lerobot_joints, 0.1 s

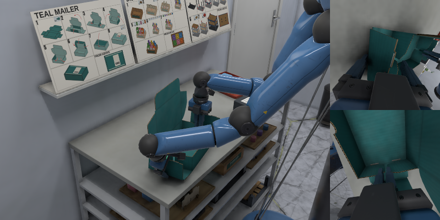R joints -21 14 87 0 -101 -57, 487 -58 72, 0 0 -100, 98 -20 0, 10. L joints 17 30 49 35 -99 -29, 544 228 50, -12 -63 -77, -15 -75 64, 94. Torso joints 769. Base. Camera 259 1201 840, 26 -84 -48, -95 -30 0
{"right_j1.pos": -21.1, "right_j2.pos": 13.6, "right_j3.pos": 87.5, "right_j4.pos": -0.2, "right_j5.pos": -101.2, "right_j6.pos": -57.2, "right_grip.pos": 11, "left_j1.pos": 17.2, "left_j2.pos": 30.0, "left_j3.pos": 48.7, "left_j4.pos": 34.9, "left_j5.pos": -98.7, "left_j6.pos": -29.0, "left_grip.pos": 100, "t1.pos": 769.4, "forward.pos": 0.0, "left.pos": 0.0, "turn_left.pos": 0.0}

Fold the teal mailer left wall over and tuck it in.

{"right_j1.pos": -20.8, "right_j2.pos": 13.7, "right_j3.pos": 84.9, "right_j4.pos": 0.0, "right_j5.pos": -98.8, "right_j6.pos": -57.6, "right_grip.pos": 15, "left_j1.pos": 16.3, "left_j2.pos": 29.3, "left_j3.pos": 51.7, "left_j4.pos": 35.4, "left_j5.pos": -100.2, "left_j6.pos": -26.7, "left_grip.pos": 100, "t1.pos": 768.3, "forward.pos": 0.0, "left.pos": 0.0, "turn_left.pos": 0.0}
